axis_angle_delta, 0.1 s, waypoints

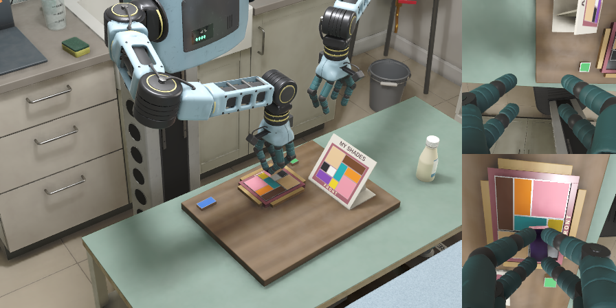R 399 -62 77, 0 0 -100, -100 4 0, 4, tips 19 -10 131, 19 10 131, -19 10 131, -19 -10 132. L 409 133 175, 0 0 -100, -13 -99 0, 45, tips 18 31 131, 19 -31 131, -19 -31 131, -19 30 131. Base. Camera 1294 -1113 1154, -56 56 -61, 71 71 0

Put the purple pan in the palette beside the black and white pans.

right position: -1.9 1.9 -1.3; rotation: 0.07 0.06 -1.00 4.5; gripper: 0.0; thumb: 0.0 0.7 -0.3; index: 0.0 -1.4 -0.7; middle: 0.0 -1.4 -0.7; ring: 0.0 1.5 -0.7
left position: 0.0 0.0 0.0; rotation: -0.03 1.00 0.01 0.6; gripper: 4.6; thumb: 0.0 0.1 0.0; index: 0.0 -0.1 0.0; middle: 0.0 0.1 0.0; ring: 0.0 0.0 0.0
base: 0.0 0.0 0.0
